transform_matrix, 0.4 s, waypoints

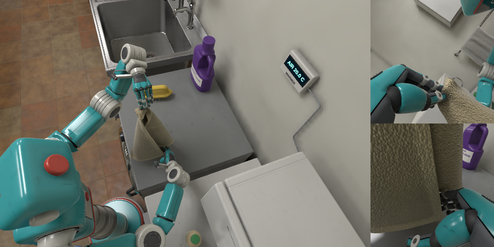R 358 105 111, -57 45 -69, 62 78 0, 51, tips 10 0 82, 14 62 83, 3 62 82, -8 63 81, -18 62 71. L 336 161 399, -3 -69 -72, 3 72 -69, 0, tips 11 -26 83, 15 -35 83, 4 -33 84, -8 -28 80, -17 -30 72. Camera 301 -180 906, 23 43 -87, 94 -34 8
right matrix: -0.542 0.620 -0.567 0.358 0.430 0.785 0.447 0.105 0.722 -0.002 -0.692 0.111; gripper: 0.051; thumb: 0.010 0.000 0.082; index: 0.014 0.062 0.083; middle: 0.003 0.062 0.082; ring: -0.008 0.063 0.081; little: -0.018 0.062 0.071
left matrix: -0.999 0.025 -0.030 0.336 0.039 0.720 -0.693 0.161 0.004 -0.694 -0.720 0.399; gripper: 0.000; thumb: 0.011 -0.026 0.083; index: 0.015 -0.035 0.083; middle: 0.004 -0.033 0.084; ring: -0.008 -0.028 0.080; little: -0.017 -0.030 0.072

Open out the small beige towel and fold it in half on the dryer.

right matrix: -0.542 0.620 -0.567 0.359 0.430 0.785 0.447 0.108 0.722 -0.001 -0.692 0.113; gripper: 0.039; thumb: 0.010 0.007 0.082; index: 0.014 0.056 0.083; middle: 0.003 0.056 0.082; ring: -0.008 0.059 0.081; little: -0.018 0.057 0.072
left thumb: 0.013 -0.054 0.068; index: 0.013 -0.020 0.076; middle: 0.003 -0.023 0.078; little: -0.018 -0.030 0.072
